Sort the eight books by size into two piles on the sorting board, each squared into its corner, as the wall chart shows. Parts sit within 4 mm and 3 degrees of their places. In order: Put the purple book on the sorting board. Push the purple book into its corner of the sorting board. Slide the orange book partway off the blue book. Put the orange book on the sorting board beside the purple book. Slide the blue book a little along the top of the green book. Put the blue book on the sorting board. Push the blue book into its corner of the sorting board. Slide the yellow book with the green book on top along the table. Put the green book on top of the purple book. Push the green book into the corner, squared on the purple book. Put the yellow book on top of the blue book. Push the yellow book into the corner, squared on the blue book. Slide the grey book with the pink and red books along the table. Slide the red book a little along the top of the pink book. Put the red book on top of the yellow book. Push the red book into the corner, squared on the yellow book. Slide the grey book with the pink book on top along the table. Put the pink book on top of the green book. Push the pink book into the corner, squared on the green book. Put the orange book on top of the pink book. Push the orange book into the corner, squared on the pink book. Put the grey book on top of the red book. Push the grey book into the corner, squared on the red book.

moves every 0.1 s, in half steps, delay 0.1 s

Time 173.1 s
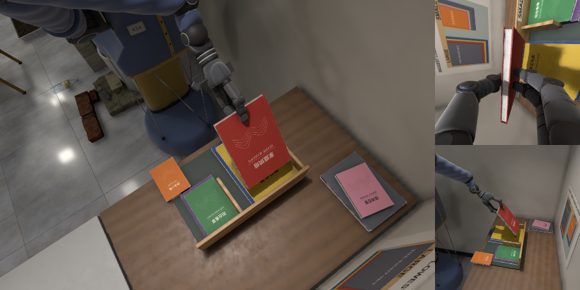C564 R500675355545558431469582548010t500487676i515520676m485520676e383563373

hold
hold
hold
hold
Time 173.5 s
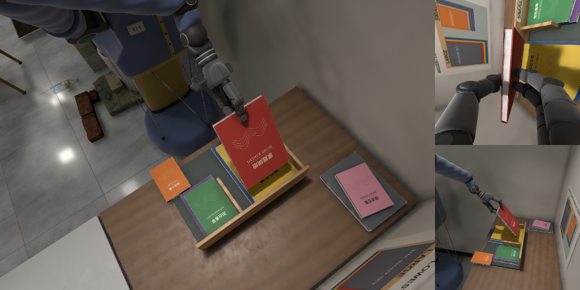C564 R500675355544558432468582549010t500487676i515520676m485520676e383563373

hold
R501496504
R503496505
R503496505497500497500t500523487m500489497
hold
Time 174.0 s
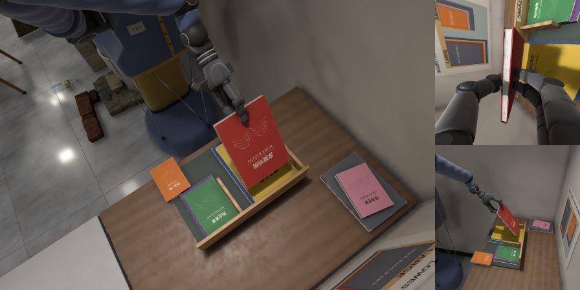C564 R500675355545557431469582548010t500487676i515520676m485520676e384563373

hold
hold
R498510506
R498528508
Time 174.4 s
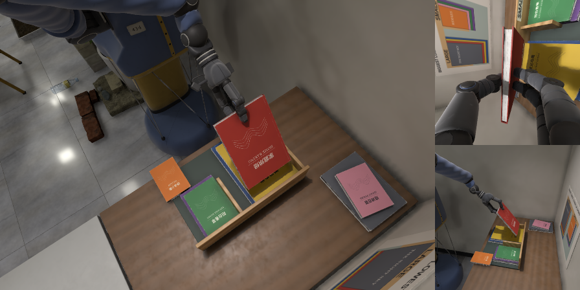C564 R500676355545557431469582548010t500487676i515520676m485520676e384564373

R496552507498498499500e529524485
R496566509e538530483
R492566514e541530486
R488558522e541526492
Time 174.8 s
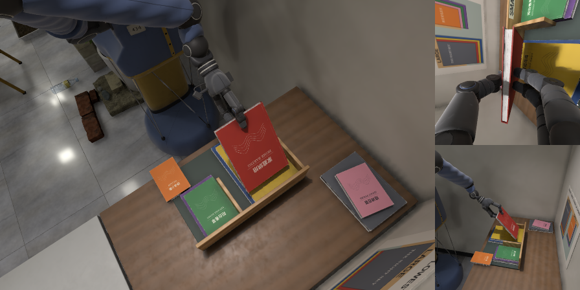C564 R499688357545557432468582548010t500487676i515520676m485520676e390568371

R481550534e543520501
R474552545500500500500e548516506
R471562548503500503500e552520507
R471570548505502505500t500520488m500486496e555526502
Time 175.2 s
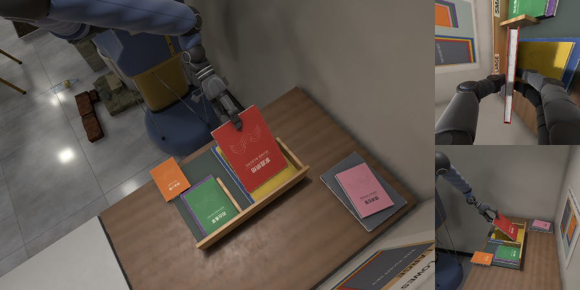C564 R494702365545558433468581549009t500490674i515521678m485522677e402572372

R473576547507502506500t500519489i500484494e558534501
R476576543507500506500t500517490m500483494e554536498
R478574538507500506500e548542492
R484568531507500506500t500514493i500480492m500481493e540544488
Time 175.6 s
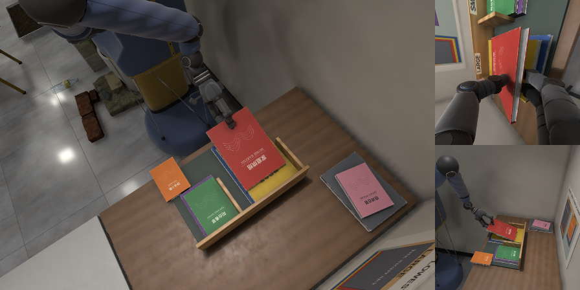C564 R488720374543563435465578553008t500494671i515524679m485525679e415580373

R488560524507500506500e531542483
R492552516507500506500t500512495i500477491m500478491e522538481
R495542511507500506500e511534480
R497532510t500508498i500481493m500482493
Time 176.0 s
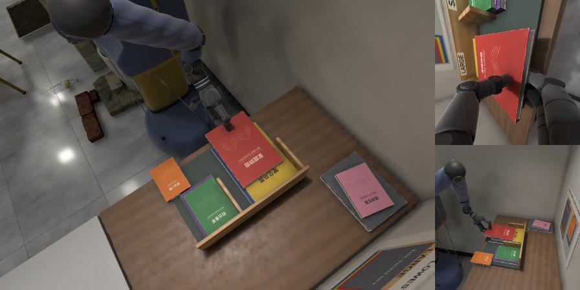C564 R487731377542565437464576554009t500495670i515527680m485527680e424588373

R498518508507500504500t500503500i500493498m500493498
Rt500499501i500500499m500500499
Rt500499500i500502499m500502499
Rt500498500i500503499m500503499
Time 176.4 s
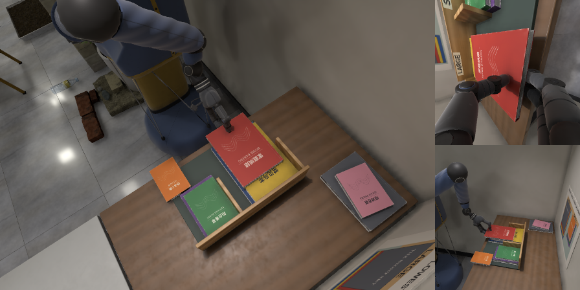C564 R486733378542566437463575555014t500491671i515528680m485528680e425589372

Rt500498500i500504500m500504500
R502504501t500480504i500510499m500509499
Rt500470506i500510499m500510499
Rt500465506i500506499m500506499
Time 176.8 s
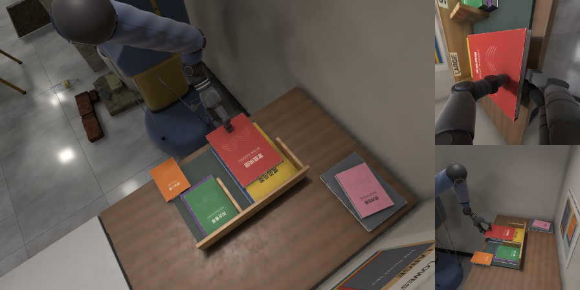C564 R486734378541568439462573556038t500475674i515536679m485536679e423590371

Rt500482502i500501499m500502499
Rt500497500
Rt500504500m500499500
hold
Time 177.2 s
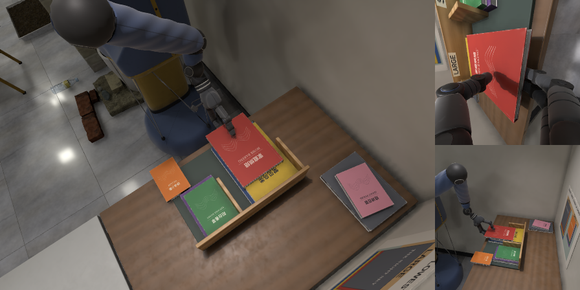C564 R486734377541568439462573557055t500460676i515537678m485538678e423590370

hold
Rt500501500
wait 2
R493500513
R485498525501500502500
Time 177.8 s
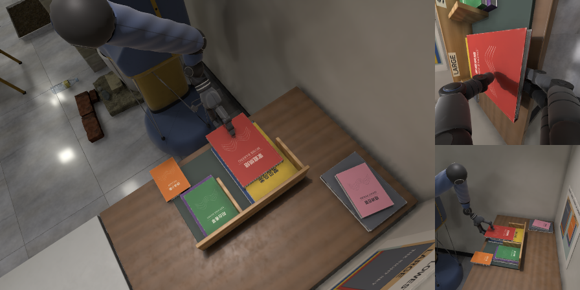C564 R486734378541568439462573557053t500461676i515537678m485537678e423590371

R478480536507500506500
R472462534514500510500e437462488
R471454515515492512500e396452471
R474456497513482512500e365464446
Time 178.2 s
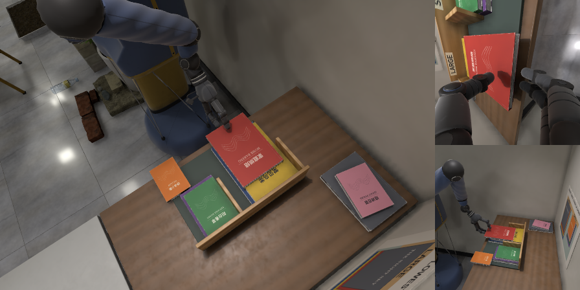C564 R480728384537575445457566561053t500461676i515537678m485537678e413582370

R477458486514478510500t500501500i500498500m500498500e347488429
R474468481512472509500t500503499m500497499e346496435
R470482480510466509500t500501500i500499500m500498500e351492453
R468492481508462508500t500504499i500497499m500496499e354500457
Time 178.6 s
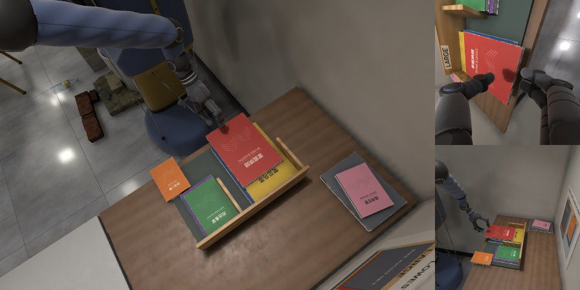C564 R474723380541582460440558556050t500463676i515536678m485535678e383578359

R465494483506460508500t500513498i500490498m500490498e347528445
R464494478506458508500t500500501i500499500m500499500e341552437
R461494475506456508500t500507499i500494499m500494499e341560444
R460494473506454510500t500495501i500503501m500504501e352558459
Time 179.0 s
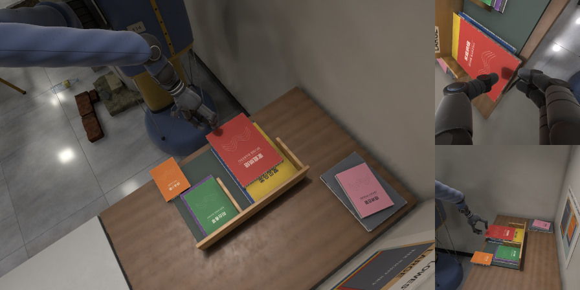C564 R466722376546586477422551537040t500468676i515531677m485530677e352585349

R466496479506460510500t500497501e379560466
R475496485504470507500e407568467
R486496492501482504500e441554474
R493498496499490502500
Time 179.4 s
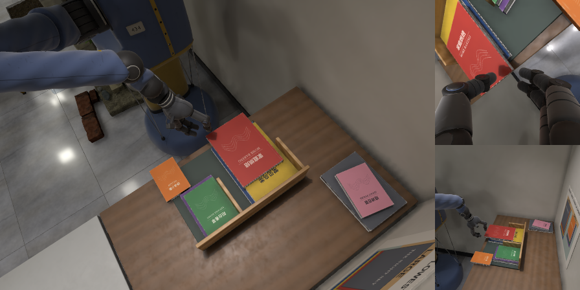C564 R460722372545589490413546519044t500466677i515532678m485533678e333596344

hold
hold
hold
R501500502
R513510499
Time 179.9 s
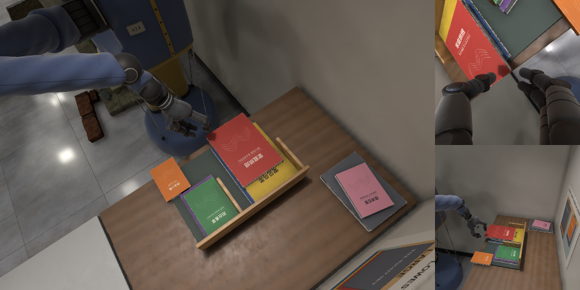C564 R460722372545589490413546518045t500465677i515533678m485533678e332597343

R526520495
R537522491
R544520491
R547510486500500500500e539508492
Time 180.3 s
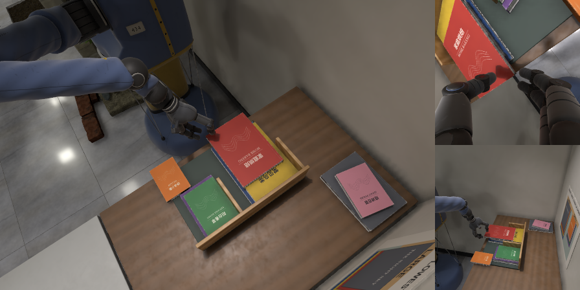C564 R466727370544589491413545518045t500465677i515533678m485533678e341600341

R546500481
R546496473
R548498467
R550498466e528510495
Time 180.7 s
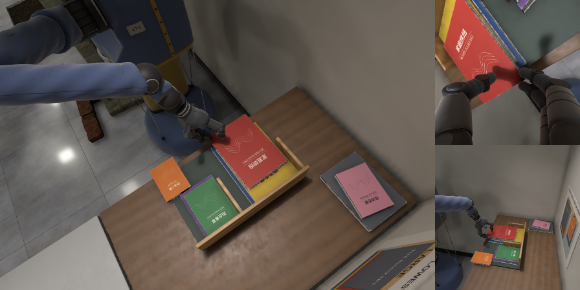C564 R476728365544589491412545518046t500465677i515533678m485535678e349600340

R548498467m500497500e528508497
R534498474
R520496480m500497500
R515496483
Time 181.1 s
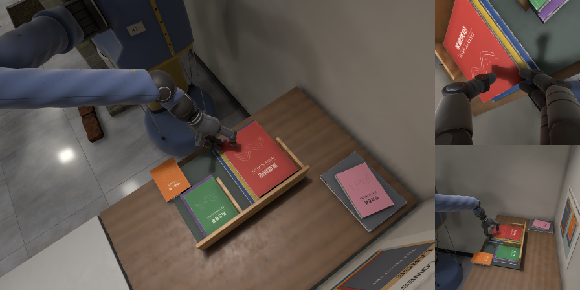C564 R484728358544589491412545518046t500465677i515533678m485535678e353601340

R512498487m500496500
hold
Rm500495500
Rm500494500
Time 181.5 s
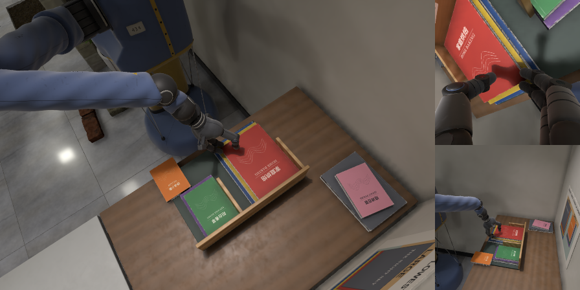C564 R486727356544589491412545518047t500465677i515534678m485536678e354602339

Rm500493499
hold
R498500501m500492499
R491496504m500492499
R480480507
R471464509m500495499
